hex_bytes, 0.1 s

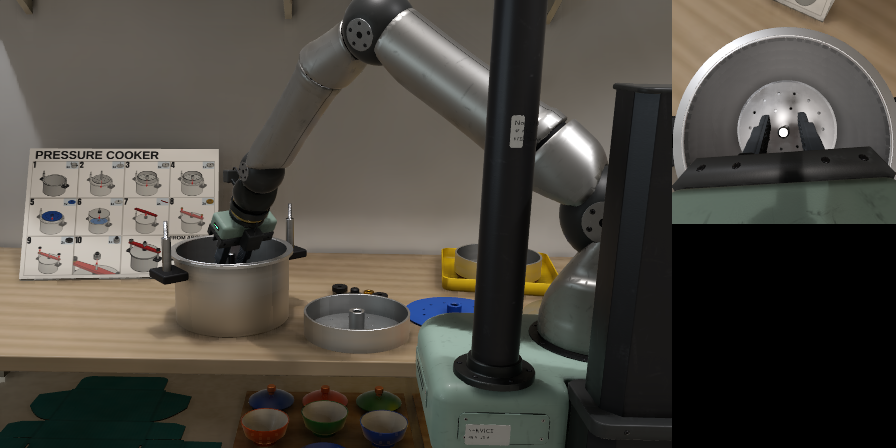R -191 397 1318, -31 87 39, 78 0 63, 36. Base. Camera 498, 0 23 97, 100 -2 0

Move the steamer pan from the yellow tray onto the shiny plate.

85B800764800800800ABE800800800
